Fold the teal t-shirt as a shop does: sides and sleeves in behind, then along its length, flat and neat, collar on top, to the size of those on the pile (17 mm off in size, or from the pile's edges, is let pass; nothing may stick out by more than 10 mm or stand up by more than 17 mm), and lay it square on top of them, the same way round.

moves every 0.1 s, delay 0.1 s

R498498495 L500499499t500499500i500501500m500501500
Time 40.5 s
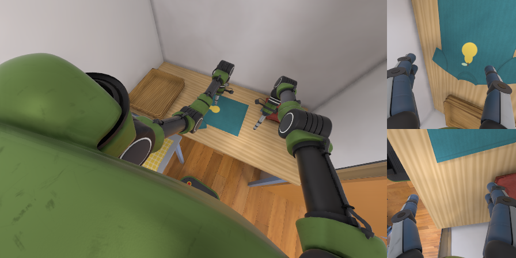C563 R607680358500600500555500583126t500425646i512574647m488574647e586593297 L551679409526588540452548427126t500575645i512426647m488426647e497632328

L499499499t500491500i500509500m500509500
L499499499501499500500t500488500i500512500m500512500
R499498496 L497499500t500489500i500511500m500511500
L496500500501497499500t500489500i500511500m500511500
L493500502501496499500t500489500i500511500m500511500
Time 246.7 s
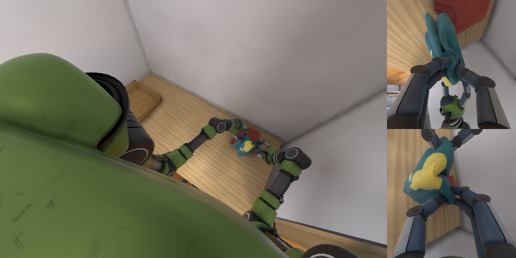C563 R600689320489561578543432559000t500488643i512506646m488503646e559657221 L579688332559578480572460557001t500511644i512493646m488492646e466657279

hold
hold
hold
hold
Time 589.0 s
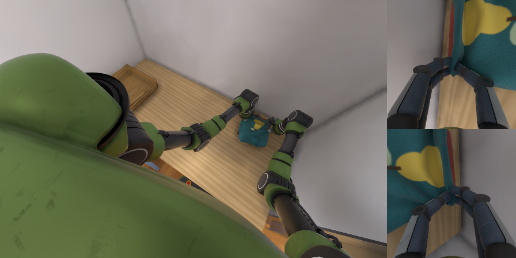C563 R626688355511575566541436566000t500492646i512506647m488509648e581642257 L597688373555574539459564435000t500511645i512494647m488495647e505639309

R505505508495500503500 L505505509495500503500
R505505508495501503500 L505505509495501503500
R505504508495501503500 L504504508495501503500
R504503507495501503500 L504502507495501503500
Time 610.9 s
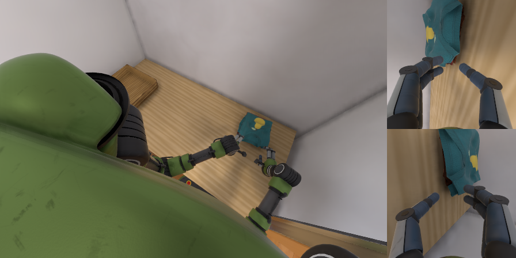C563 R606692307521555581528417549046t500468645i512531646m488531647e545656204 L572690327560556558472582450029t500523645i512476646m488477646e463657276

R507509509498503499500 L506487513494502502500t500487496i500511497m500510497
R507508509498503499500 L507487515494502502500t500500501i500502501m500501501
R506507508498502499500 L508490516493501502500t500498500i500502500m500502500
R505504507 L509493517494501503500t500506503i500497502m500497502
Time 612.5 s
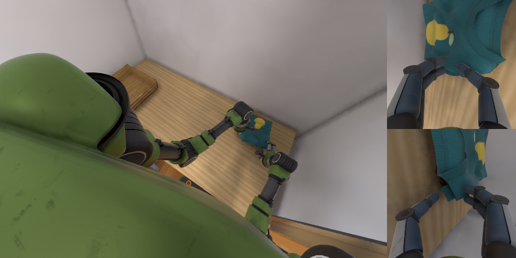C563 R614698317527559576530420552046t500468645i512531646m488531647e553657214 L585687349554577535460560430019t500519646i512482647m488482647e491650295

R506499512 L502513503
R505498509 L500511501498500501500
R503499506 L499508500
hold
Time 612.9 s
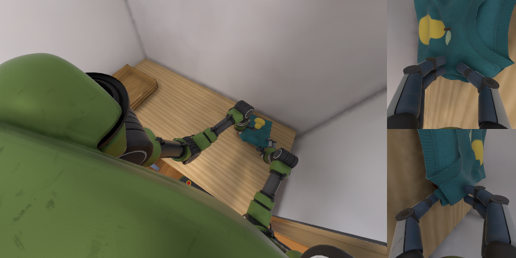C563 R616698322527559576530420552046t500468645i512531646m488531647e556657218 L586692351552580531458555428019t500519645i512482647m488482647e494649298

Lt500501500
Lt500502501
hold
Lt500503501
Lt500503501
Rt500504500i500496500m500496500
R499498500t500505500i500495500m500495500 Lt500504501
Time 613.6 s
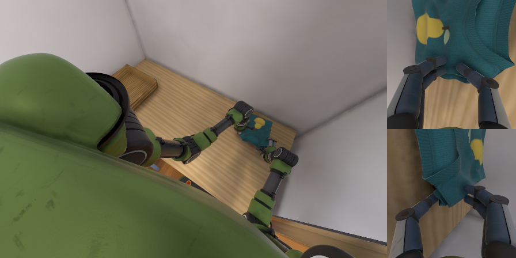C563 R617698323527559576530420552046t500468645i512531646m488531647e557657219 L586693351552580530458555427018t500518645i512482647m488482647e494649298

R499498500499501500500
Rt500505500i500495500m500495500
R500498500t500505500i500495500m500495500 Lt500504501
R500497500t500505500m500495500
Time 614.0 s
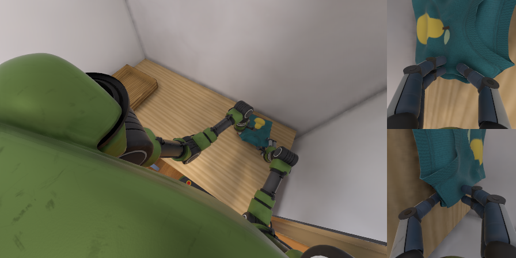C563 R617698323528560575530420552034t500474645i512525646m488525646e557657219 L586693351552580530458555427019t500518645i512482647m488482647e494649298

Rt500505500i500495500m500495500
R499497500t500505500i500495500m500495500
Rt500499500m500495500
R499497500t500498500i500495500m500495500
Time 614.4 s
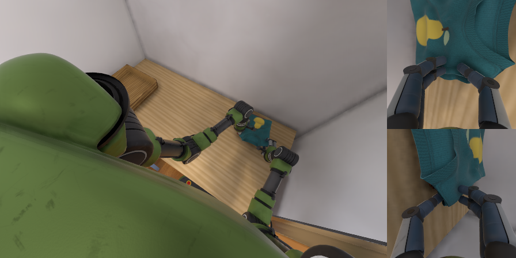C563 R617697323528560575530420552024t500478646i512520646m488519647e557657220 L586693351552580530458555427020t500519645i512482647m488482647e494649298

Ri500495500m500495500
R499498499i500495500m500495500 L500501499
R499498499i500495500m500495500
R499498499i500495500m500495500
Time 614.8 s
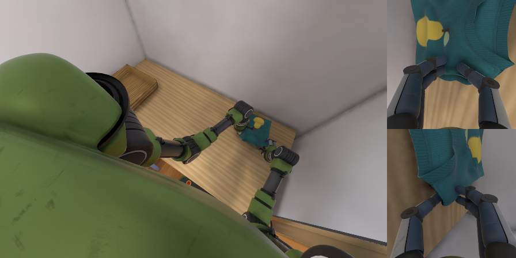C563 R617697323528560575530420552021t500476646i512514647m488514647e558657220 L586693351552580530458555427020t500519645i512482647m488482647e494649298

R499498500i500495500m500495500
R499498500i500495500m500495500
Ri500495500m500495500
Ri500495500m500494500
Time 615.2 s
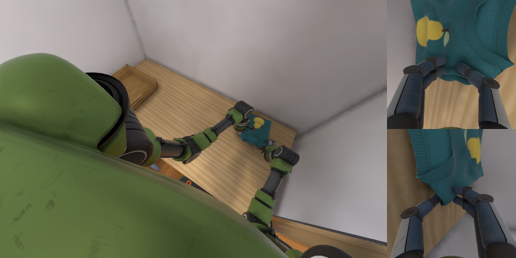C563 R617696323528560575530420552015t500476646i512509647m488508647e558657220 L586693351552580530458554427020t500519645i512482647m488482647e494648298

Ri500494500m500494500
Ri500494500m500494500
Ri500494500
Rt500510497i500493496m500493496
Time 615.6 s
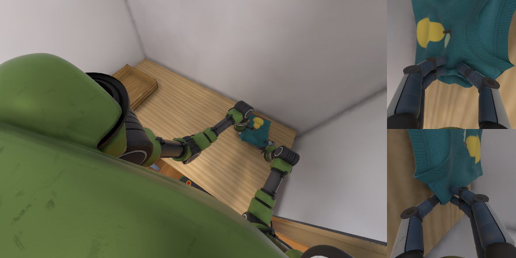C563 R617696323528560575530420552010t500476646i512504647m488502647e558657220 L586693351552580530458555427020t500519645i512482647m488482647e494649298

Rt500519493i500487493m500487493
Rt500519493i500488493m500488493
Rt500512496i500491495m500493496
Rt500510497m500494497
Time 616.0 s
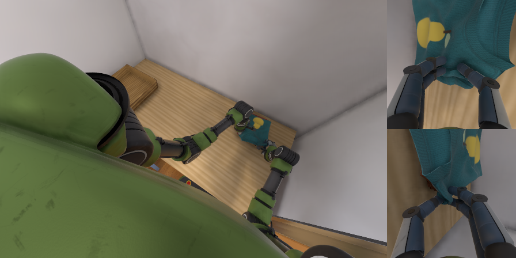C563 R617696323528560575530420552001t500482644i512502646m488497644e558657220 L586693351552580530458555427020t500519645i512482647m488482647e494648298

hold
Rt500511496i500490495
Rt500512496i500489495m500493497
R499499499500499500500m500492496 Lt500503502
R499498500t500513495i500488494
R498497501500498501500
R497495503500498502500t500513495i500487494m500491496 Lt500503501
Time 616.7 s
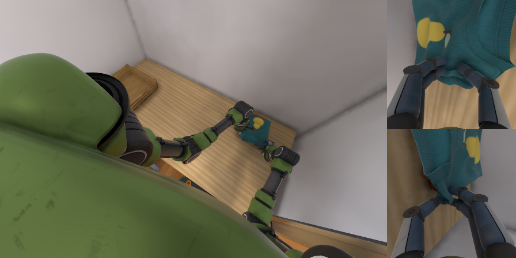C563 R617696323527560575530420552000t500482644i512502646m488497645e558657220 L586693351552580530458554427020t500519646i512482647m488482647e494648298

R496494505500497503500t500514495m500491495
R496493506500496503500t500514494i500487493m500490495
R495494506500496503500t500515494i500486493 Lt500503500
R493495506500497503500
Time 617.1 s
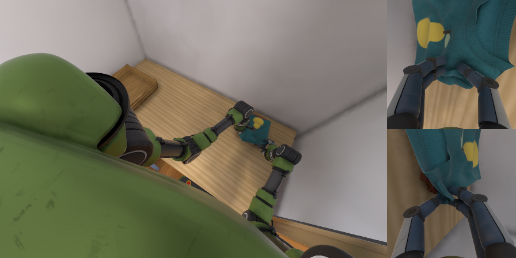C563 R616694325523561576531421553000t500483644i512502646m488497645e559657221 L586693351552580530458554427020t500519646i512482647m488482647e494648298

R492497506500497503500t500515494m500490494
R492498506500497503500i500486493m500489494
R492498506500497503500t500516493i500485492
R492499506500497503500
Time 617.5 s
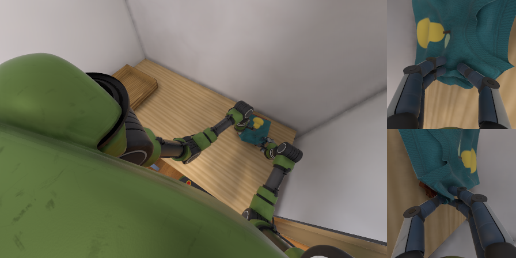C563 R613693327518561577531422555000t500483644i512501646m488497645e560657223 L586693351552580530458554427020t500519645i512482647m488482647e494648298

R492500506499497503500t500517493m500488494
R493502506499497503500
R493503506498497503500i500484491m500488493
R494503505t500518492
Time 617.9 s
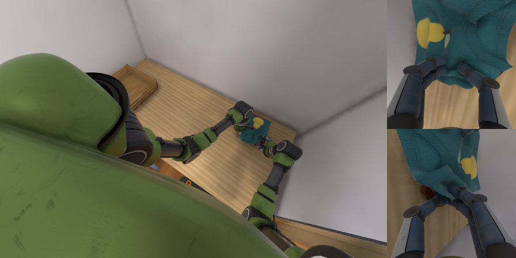C563 R611693329513562577532424556000t500484644i512501646m488496645e561656225 L586693351552580530458555427020t500519645i512482647m488482647e494648298

R496502503499499502500m500487493
R497501502t500519492i500483491
hold
Rm500487492
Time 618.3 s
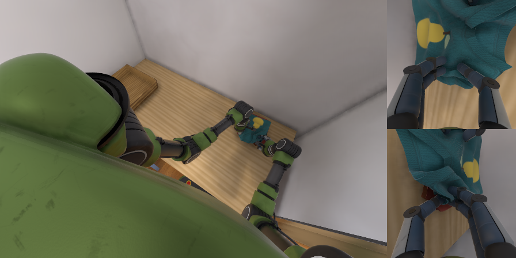C563 R609694331510564576533425558000t500484644i512501646m488496645e562656227 L586693351552580530458554427020t500519645i512482647m488482647e494648298

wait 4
R500500500
hold
hold
R498500498500499500500t500517493i500486492m500490494
R498500497t500508497i500499497m500504499 Lt500502501
Rt500498501i500514500m500517501
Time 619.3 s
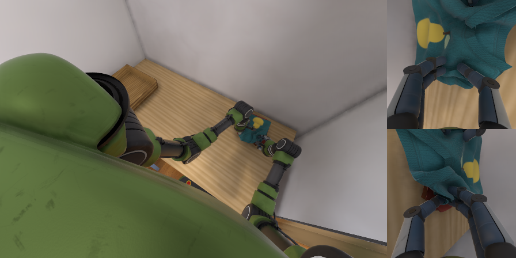C563 R609694331509564576533426558000t500484644i512501646m488496645e562656227 L586693351552580530458555427020t500519645i512482647m488482647e494648298

R499499499t500494502i500518500m500523502
R500497501t500492502i500518500m500523502
Rm500514501
R500497500t500495501i500505500m500505500
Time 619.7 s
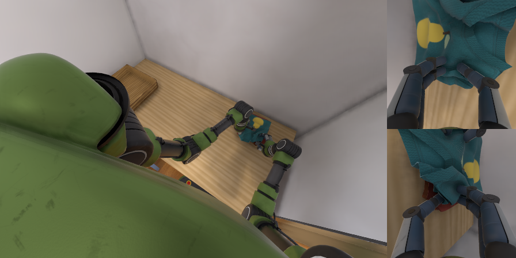C563 R609694330509564576533426558022t500480645i512519646m488519646e562656227 L586693351552580530458554427020t500519645i512482647m488482647e494649298

R499497499t500496501i500500501 Lt500503501
R497497497t500498501i500501501
R496498494t500504499i500498499m500497499
R495499490t500507498i500496499m500495499
